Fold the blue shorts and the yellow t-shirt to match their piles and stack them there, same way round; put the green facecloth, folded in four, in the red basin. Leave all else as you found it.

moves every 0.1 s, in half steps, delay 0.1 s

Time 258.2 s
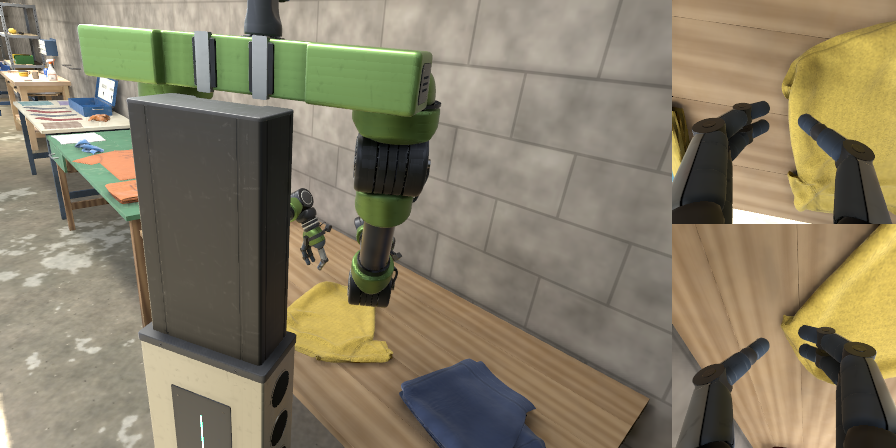C523 R551682575505599513424512436032t500475645i512524646m488524646e528632470 L495682588508598519569509428031t500524645i512476647m488476647e441630511

R498500498e501546506 Le505546509
Re501540506 Le505540509
Re501534506 Le503534509
Re501528506 Le503526509
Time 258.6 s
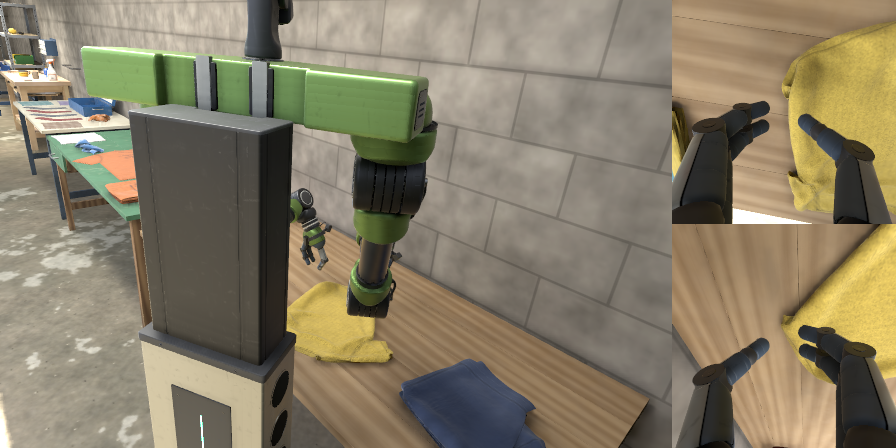C523 R551682575505599513424512436032t500475645i512524646m488524646e528640471 L495682588508598520569509428031t500524645i512476647m488476647e441638512

L500500498
Re501516504 Le503514507
hold
hold
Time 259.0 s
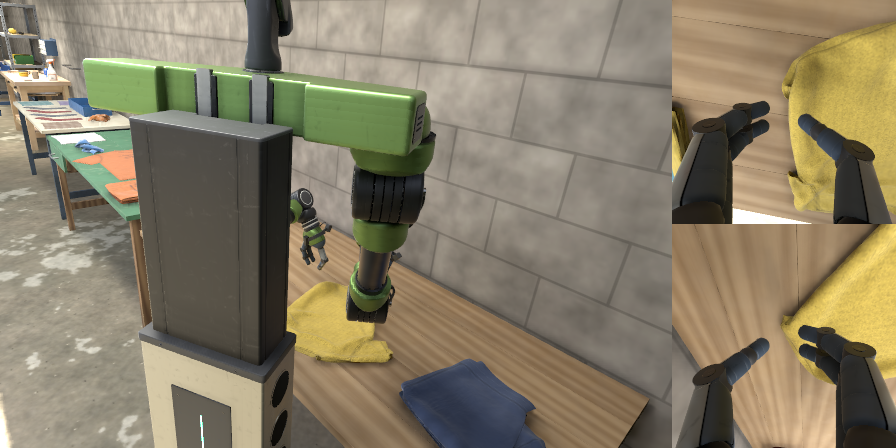C523 R551682575505599513424512436032t500475645i512524646m488524646e528644471 L495682588508598519569509428031t500524645i512476647m488476647e442642512

hold
hold
R497506506498494500500 L503506507498498500500
R494512513496488501500 L508514515494498501500
R490522527492480501500 L515528531490496502500
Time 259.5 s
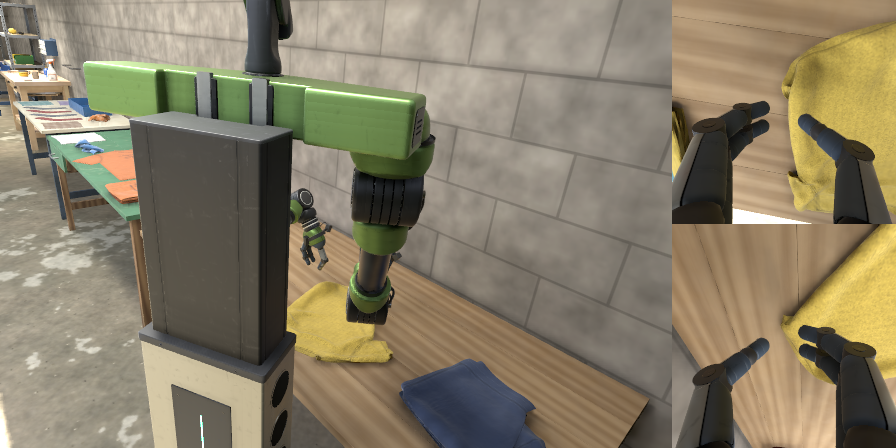C523 R551682575505599513424512436032t500475645i512524646m488524646e528645471 L495682588508598519569509428031t500524645i512476647m488476647e442642513

R486532538490474502500 L520540540487496504500
R485542542488472502500 L522548544487496504500
R483550542485472504500 L520554540487496504500
R484554536485474506500 L515556531489496504500
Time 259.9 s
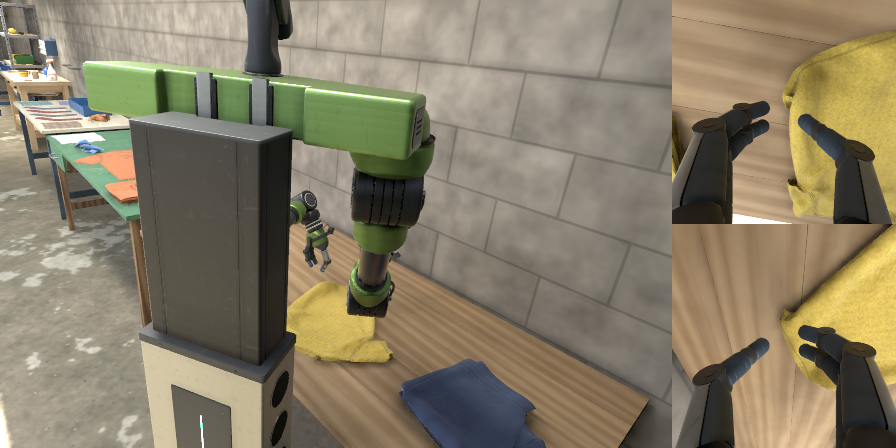C523 R549687580503600508433508427032t500475645i512524646m488524646e529642477 L497688593506599513570505429031t500524645i512476647m488476647e445637520

R487558530487476506500 L513560522491496505500
R490566525487480506500 L510564516493496505500
R493570521487484506500 L508566511495496505500
R494562515489488506500 L505558507495498505500
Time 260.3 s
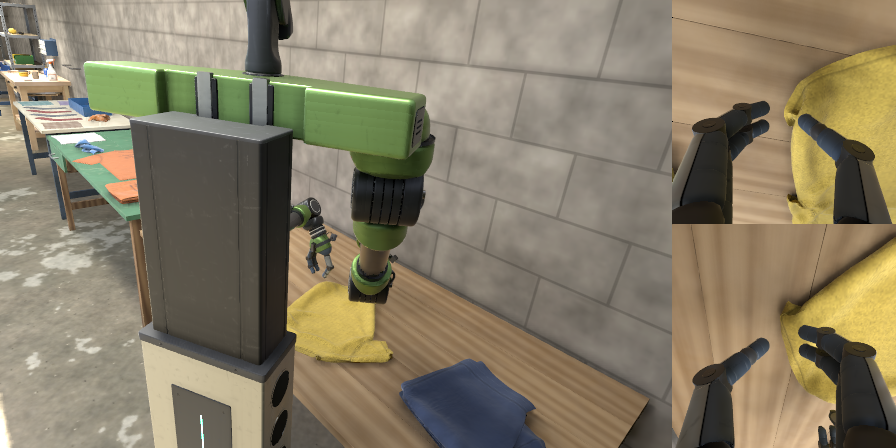C523 R547696585500600500443500418032t500475645i512524646m488524646e529637484 L500697598503600508572503430031t500524645i512476647m488476647e449631528

R496550510491492505500 L502546502497498504500
R497532504 L500528500
hold
hold
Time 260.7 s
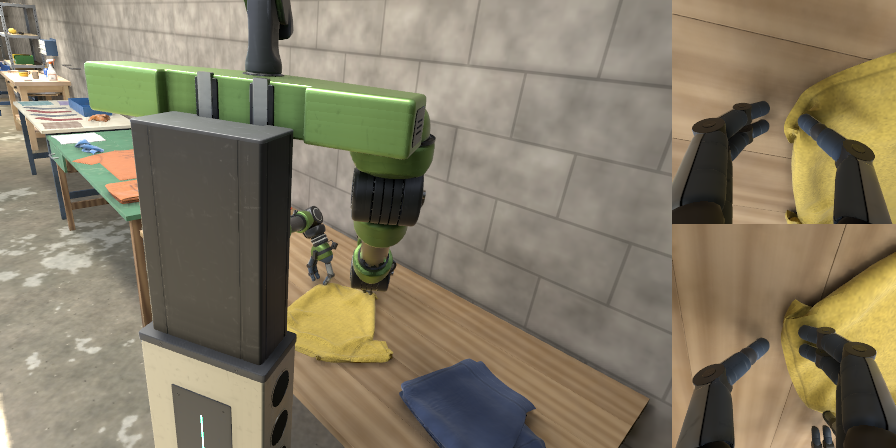C523 R546705588498600494447494415032t500475645i512524646m488524646e530632491 L500706599501600505573503431031t500524645i512476647m488476647e451626532

hold
L499498496
hold
hold
hold
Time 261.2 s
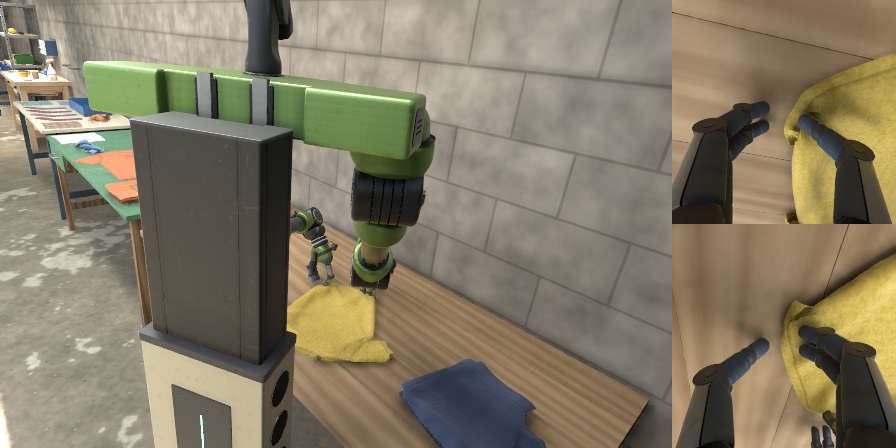C523 R546706588497600494447493415032t500475645i512524646m488524646e530632491 L500706599501600506573503431031t500524645i512476647m488476647e451626532

hold
L499498496
R501498496 L499496496
hold
L499496496
L499498496
hold
